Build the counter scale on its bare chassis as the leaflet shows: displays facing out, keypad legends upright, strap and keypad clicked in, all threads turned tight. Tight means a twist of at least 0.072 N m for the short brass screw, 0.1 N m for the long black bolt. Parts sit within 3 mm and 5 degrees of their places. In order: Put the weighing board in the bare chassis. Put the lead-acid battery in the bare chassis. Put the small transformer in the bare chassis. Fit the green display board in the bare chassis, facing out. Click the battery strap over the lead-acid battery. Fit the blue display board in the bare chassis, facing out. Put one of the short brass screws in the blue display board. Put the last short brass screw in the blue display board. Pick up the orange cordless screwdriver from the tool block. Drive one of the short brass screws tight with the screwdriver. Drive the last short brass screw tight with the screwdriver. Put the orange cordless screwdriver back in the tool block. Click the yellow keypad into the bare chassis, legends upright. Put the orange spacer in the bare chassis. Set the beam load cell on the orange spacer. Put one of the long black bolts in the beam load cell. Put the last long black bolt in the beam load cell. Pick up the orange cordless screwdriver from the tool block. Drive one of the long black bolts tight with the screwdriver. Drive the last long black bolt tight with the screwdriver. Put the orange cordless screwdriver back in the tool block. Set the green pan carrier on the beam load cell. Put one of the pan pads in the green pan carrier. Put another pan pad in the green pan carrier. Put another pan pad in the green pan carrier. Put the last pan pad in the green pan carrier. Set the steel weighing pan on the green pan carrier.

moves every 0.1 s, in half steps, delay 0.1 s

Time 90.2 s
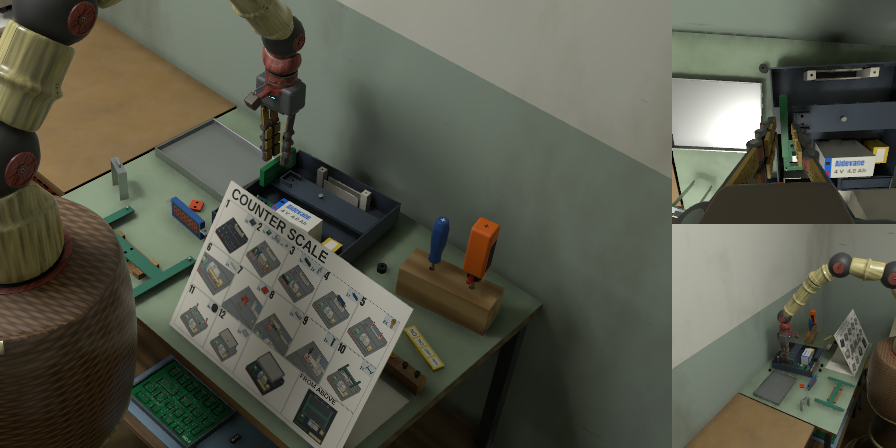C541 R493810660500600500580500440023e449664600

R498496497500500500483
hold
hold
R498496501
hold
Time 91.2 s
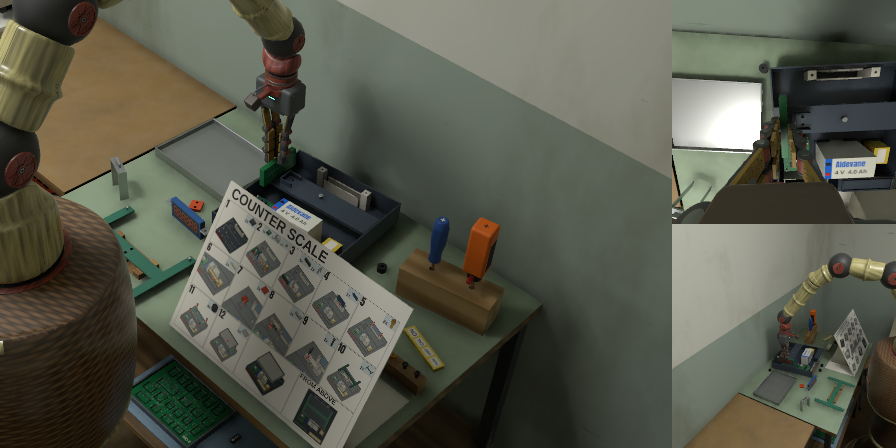C541 R493810660500600500580500440011e449665600

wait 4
R497484495500496500500
R494470487500488500500
R489446474500474500500
R483432457500458500500
R477428444500440500500
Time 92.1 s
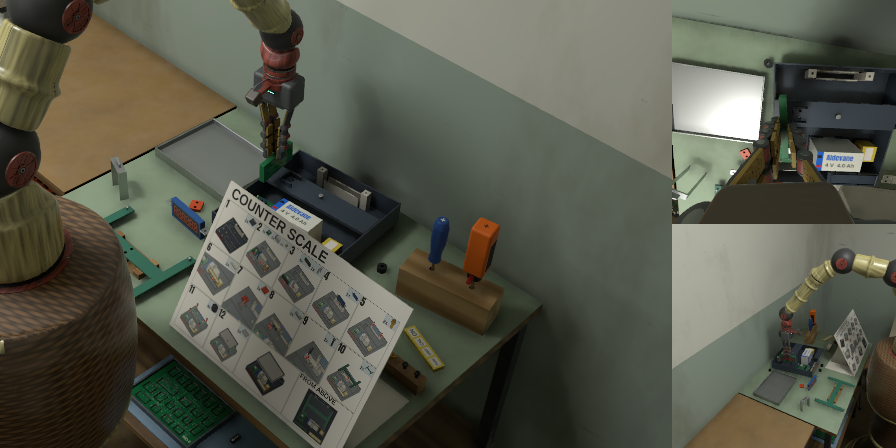C541 R492805657500600500585500448011e447660597

R473440432498428501500
R471462429498424501500
R471480429498422501500
R472496428498422501500
R472504428498422501500
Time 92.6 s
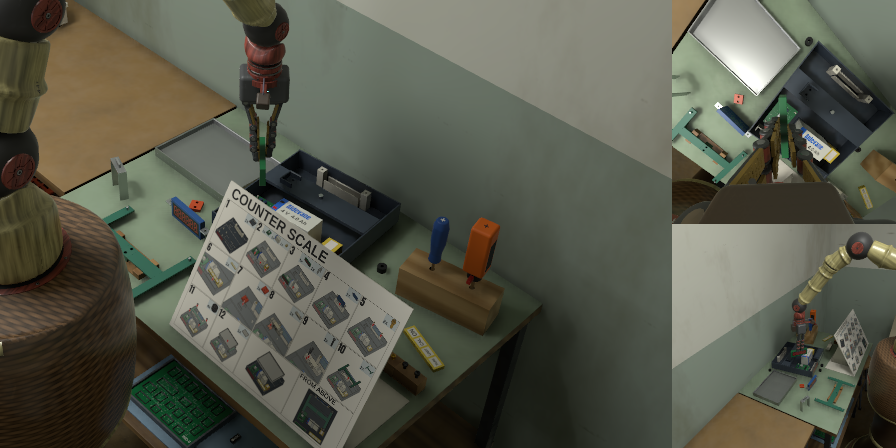C541 R485792639500600501599500515011e441645585

R472522428498422501500
R472540431497424499500
R474558438499434498500
R480564451500446500500
R487552468500464500500
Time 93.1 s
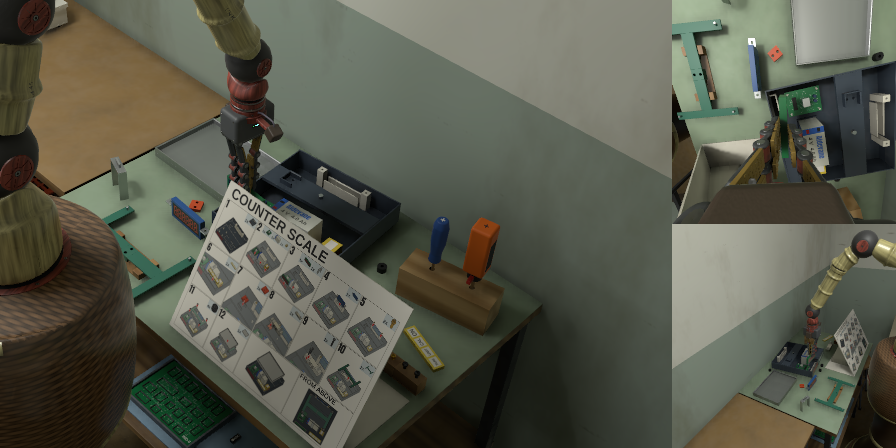C541 R478802622500600500570500572011e441643579

R494532483500482500500
R498512492
R497502495500498500500
R496496498
hold
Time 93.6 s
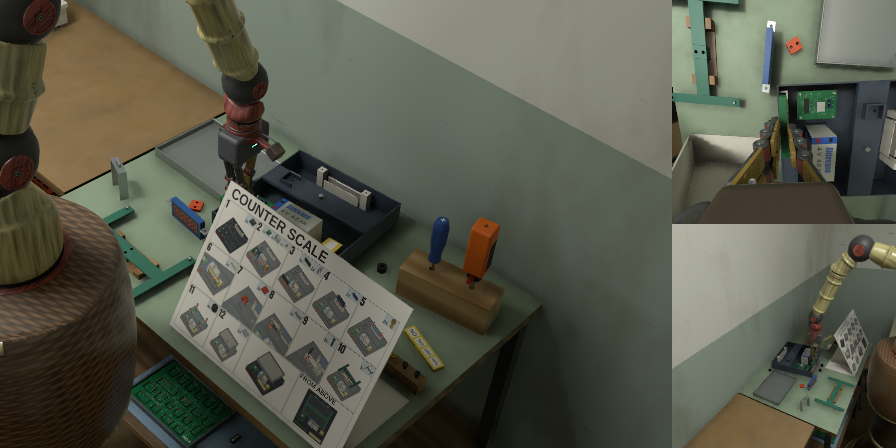C541 R477809618499600500560500580011e444648581

hold
hold
hold
R500496500
hold
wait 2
